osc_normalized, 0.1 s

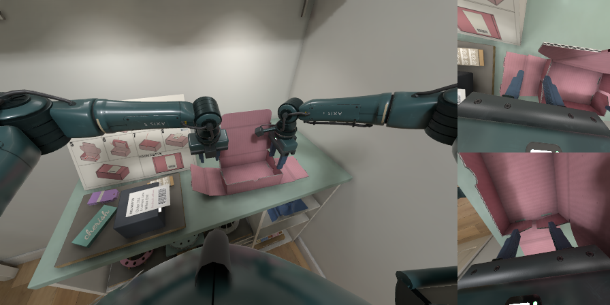R 515 -217 72, 1 0 -100, 99 16 1, 58. L 492 36 122, 28 6 -96, 17 -99 -1, 40. Base. Camera 110 -5 495, 73 -5 -68, -7 -100 0

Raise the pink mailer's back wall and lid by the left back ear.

[0.000, 0.000, 0.000, 0.000, 0.000, 0.000, -0.08, -0.010, 0.135, 0.028, -0.021, -0.004, -0.013, 0.27, 0.000, 0.000, 0.000]
